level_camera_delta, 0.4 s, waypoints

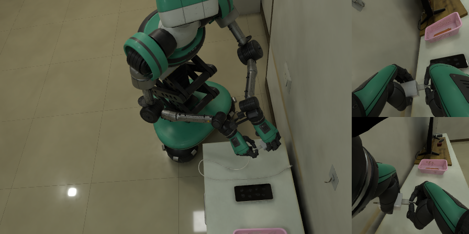R 129 1251 616, 69 72 10, 6 8 -99, 0, tips 15 40 105, 18 59 110, 6 43 68, -10 41 61, -21 40 55. L 163 1226 622, 6 100 5, -57 0 82, 33, tips -1 -23 122, 21 -69 125, 3 -74 126, -13 -78 122, -29 -68 109. Camera 1410, -16 82 55, 98 19 0

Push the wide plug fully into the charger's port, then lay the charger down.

R498499500500498498500t503499501i501495497m500500499r500500500l501501499 L486504497500501502485t520455482i499525491m501515495r501507499l501504499
